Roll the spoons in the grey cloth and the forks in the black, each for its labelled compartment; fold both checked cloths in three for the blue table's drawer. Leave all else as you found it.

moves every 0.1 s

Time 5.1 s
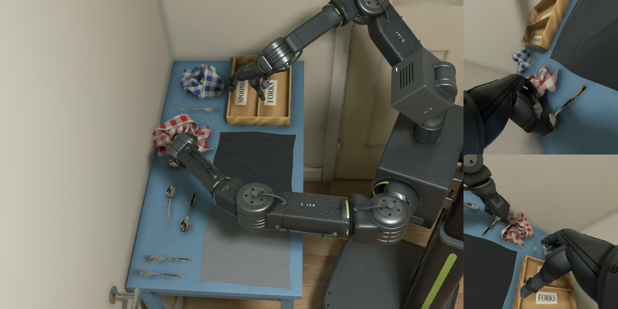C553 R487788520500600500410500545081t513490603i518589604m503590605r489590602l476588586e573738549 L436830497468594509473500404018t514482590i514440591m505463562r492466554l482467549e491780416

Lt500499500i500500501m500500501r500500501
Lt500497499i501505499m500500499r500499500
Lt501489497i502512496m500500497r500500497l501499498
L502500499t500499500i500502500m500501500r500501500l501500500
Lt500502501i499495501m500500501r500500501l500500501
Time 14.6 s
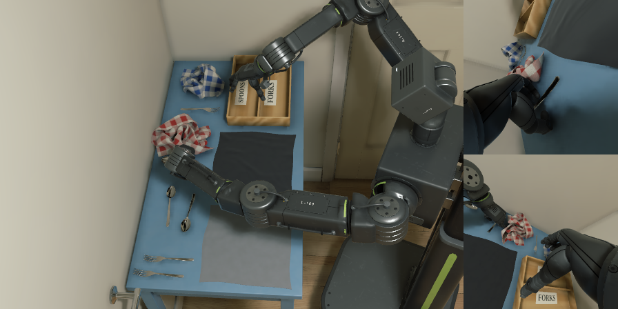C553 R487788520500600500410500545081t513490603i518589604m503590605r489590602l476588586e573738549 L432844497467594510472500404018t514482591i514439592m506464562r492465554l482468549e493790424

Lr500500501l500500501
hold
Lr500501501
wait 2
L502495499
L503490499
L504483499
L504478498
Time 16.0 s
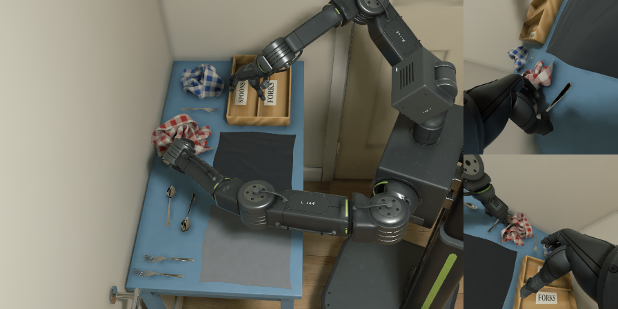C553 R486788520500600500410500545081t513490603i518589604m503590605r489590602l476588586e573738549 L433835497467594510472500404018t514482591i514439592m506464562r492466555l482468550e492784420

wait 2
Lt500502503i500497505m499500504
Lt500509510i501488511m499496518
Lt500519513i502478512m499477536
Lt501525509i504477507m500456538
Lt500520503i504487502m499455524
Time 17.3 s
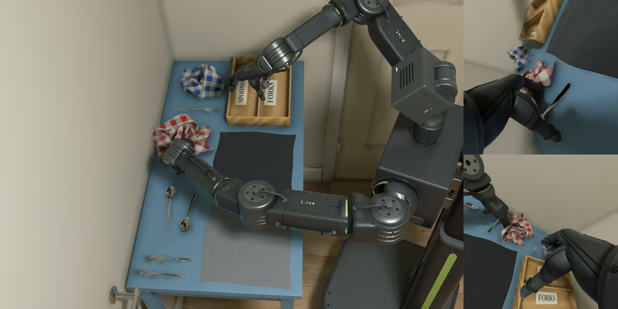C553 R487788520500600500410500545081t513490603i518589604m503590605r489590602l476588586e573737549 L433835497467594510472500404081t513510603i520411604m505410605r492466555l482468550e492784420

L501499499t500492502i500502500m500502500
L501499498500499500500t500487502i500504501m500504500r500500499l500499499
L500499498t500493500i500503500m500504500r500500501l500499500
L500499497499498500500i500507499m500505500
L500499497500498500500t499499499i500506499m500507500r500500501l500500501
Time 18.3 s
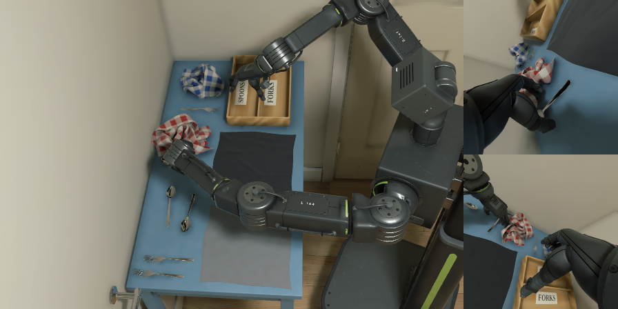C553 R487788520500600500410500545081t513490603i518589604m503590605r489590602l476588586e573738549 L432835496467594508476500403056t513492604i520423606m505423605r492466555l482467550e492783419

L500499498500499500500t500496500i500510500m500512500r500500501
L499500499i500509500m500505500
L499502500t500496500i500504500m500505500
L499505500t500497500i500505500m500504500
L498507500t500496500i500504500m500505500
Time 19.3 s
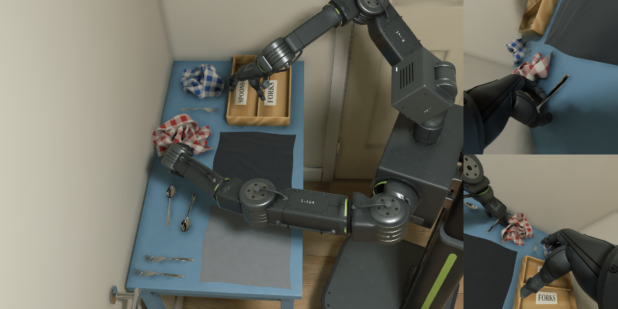C553 R487788520500600500410500545081t513490603i518589604m503590605r489590602l476588586e573737549 L429840496467594508477500403027t513480604i520441605m505440605r492466554l482467549e493787424

Lt500501500i500499500m500500501r500500501l500500501
L502499499
Lt500501501
hold
hold
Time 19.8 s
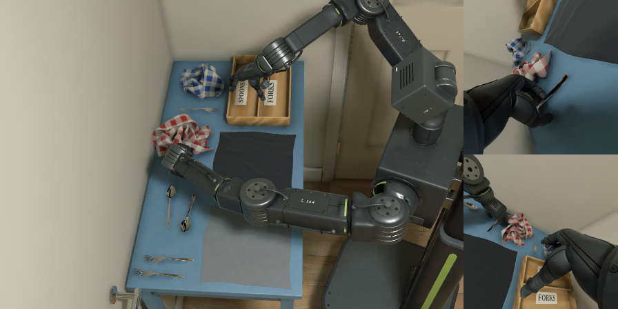C553 R487788520500600500410500545081t513490603i518589604m503590605r489590602l476588586e573737549 L429840496467594508477500403029t513482605i520440605m505440606r492466555l482467550e493787424

Lt500495500i500504500m500506499
Lt500494500
Lt500494500i500504500m500506500
Lt500495500i500504500m500505500
Lt500496500i500504500m500505500
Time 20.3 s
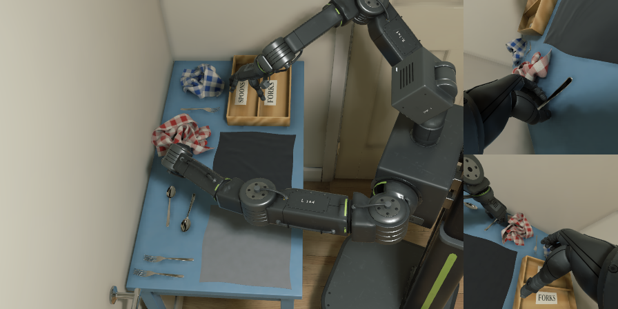C553 R487788520500600500410500545081t513490603i518589604m503590605r489590602l476588586e573737549 L429840496467594508477500403016t513475605i520445605m505447605r492466555l482467550e493787424

Lt500495500i500504500m500505500
Lt500495500i500505500m500505500
Lt500495500i500505500m500505500
Lt500495500i500505500m500505500
Lt500499500i500505500m500501500
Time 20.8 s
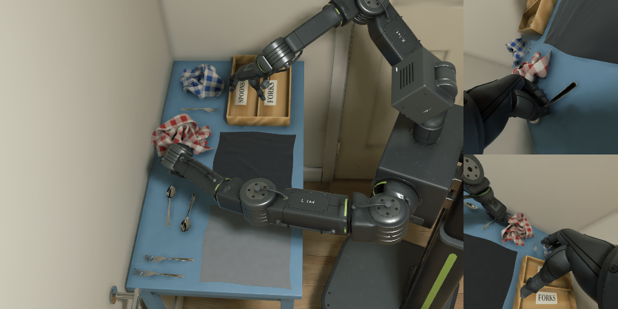C553 R487788520500600500410500545081t513490603i518589604m503590605r489590602l476588586e573737549 L429840496467594508477500403005t513470605i520452605m505453606r492466555l482467550e493787424

Li500505500
Lt500500499i500505500m500500499
Lt500493498i500501499m500504498
Lt501485495i499503498m500507497r500500498l500500498
Lt502479493i498506497m499510496
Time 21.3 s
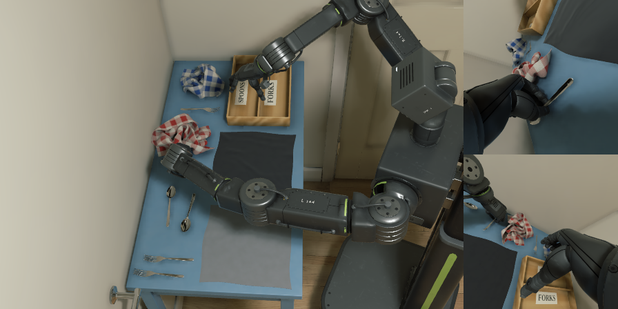C553 R487788520500600500410500545081t513490603i518589604m503590605r489590602l476588586e573738549 L429840496467594508477500403000t513467604i520455605m506455605r492466555l482467549e493787424

Lt502481493i498508497r500500497l501500498
Lt501485494i498509496m499508496l501500498
Lr500500498
Lm500508496r500500498l500500498
Lr500500498l500500498
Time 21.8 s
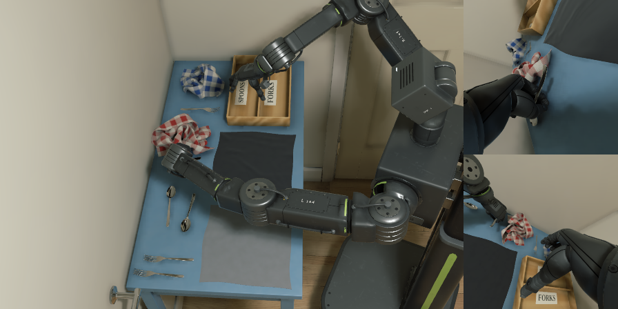C553 R487788520500600500410500545081t513490603i518589604m503590605r489590602l476588586e573737549 L429840496467594508477500403000t513462603i519457604m505459604r492467551l482467546e493787424

Li499505498r500500498
Lt502488495r500500498l500500498
Lt502487494r500500498
L504499499i498506497r500499498l500499498
L506499498
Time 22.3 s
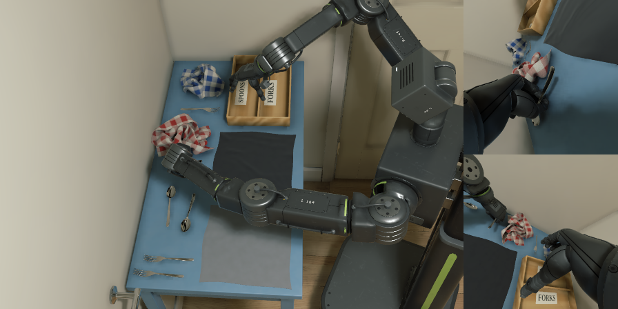C553 R487788520500600500410500545081t513490603i518589604m503590605r489590602l476588586e573737549 L430840496467594508477500403000t513461603i520456605m505459604r492466548l482466544e493787424

L510498497
L514498496r499499499l500499499
L518498496
L521499495
L524499495500500500500r500499499
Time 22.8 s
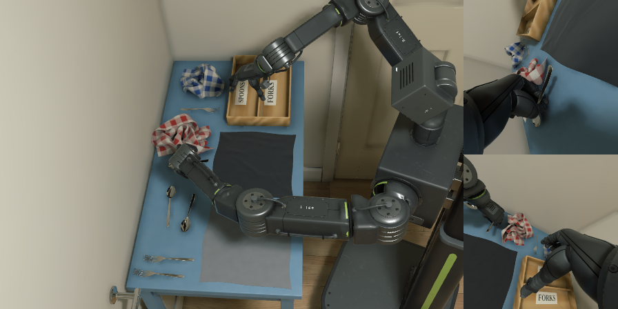C553 R487788520500600500410500545081t513490603i518589604m503590605r489590602l476588586e573738549 L436840495466594508478500403000t513461603i519456604m505459604r491465547l482465543e491785415

L525499495e496489480
L525498495r500499500
L524499495
L521499495
L518499496
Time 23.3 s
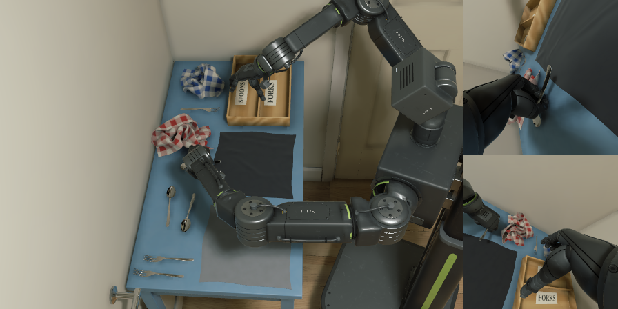C553 R487788520500600500410500545081t513490603i518589604m503590605r489590602l476588586e573738549 L445840493466594508478500403000t513461603i519456604m505459604r491464547l482465542e490780406

L514499497
L511499498
hold
hold
hold
hold
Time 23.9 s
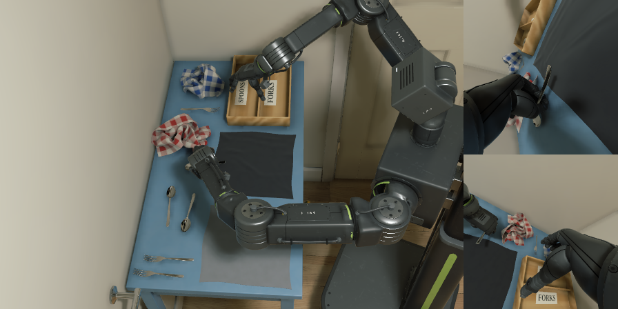C553 R486788520500600500410500545081t513490603i518589604m503590605r489590602l476588586e573738549 L448840492467594508477500403000t513461603i519456604m505459604r491464547l482465542e490779404

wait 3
L501499500
hold
hold
Lt501491496i499504498m500502498l500500501
Lt500506501i501493501m500490501r500500501l501502502
Lt499524502i501484501m501481502r500502506l500501504
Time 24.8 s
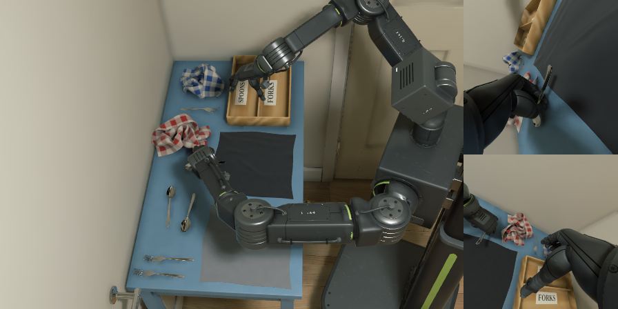C553 R487788520500600500410500545081t513490603i518589604m503590605r489590602l476588586e573738549 L448840492467594508477500403000t514462603i519454605m505456604r491464547l482466543e490779404

Lt500525503i501477501m501478502r500502507l500501504
Lt499525501i500481500m500482501l500501503
Lm499488500r500500504l500500501
Lr500500502l501500501
Ll501500501
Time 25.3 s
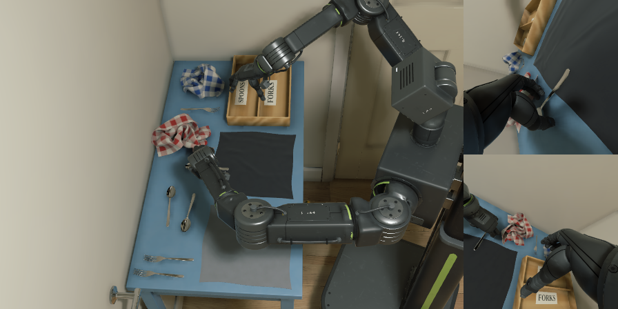C553 R487788520500600500410500545081t513490603i518589604m503590605r489590602l476588586e573738549 L448840492467594508477500403047t512491605i520431605m505431606r492466555l482467547e490779404

Lt500501500i500499500
Ll500500501
Ll500500502
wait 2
L499496500500500498500
L496494501499500496500
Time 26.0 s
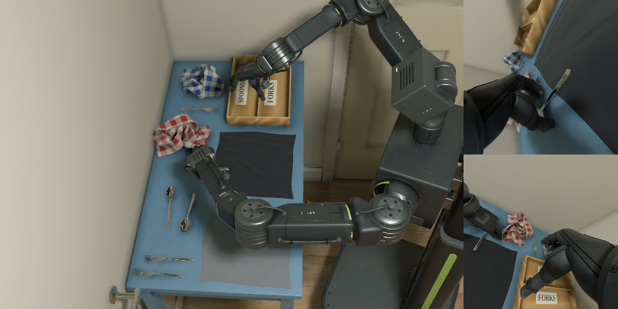C553 R487788520500600500410500545081t513490603i518589604m503590605r489590602l476588586e573738549 L448839493468594508477500403049t512492605i520430605m505430606r492466556l482467550e490779404

L492489502498500493500
L489486503497500491500
L487484504497500489500
L487484504498500489500
L489486504498500490500
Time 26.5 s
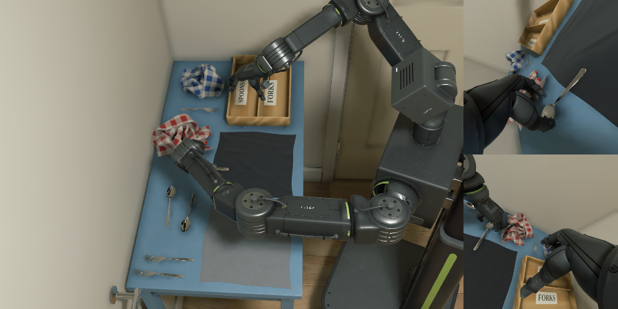C553 R486788520500600500410500545081t513490603i518589604m503590605r489590602l476588586e573738549 L443834494481598504477500403049t512492605i520430605m505430606r492466556l482467550e490780412

L492489502499500493500
L496493501499500496500
hold
hold
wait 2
L499502497500497499500t500498500i500501500m500502500
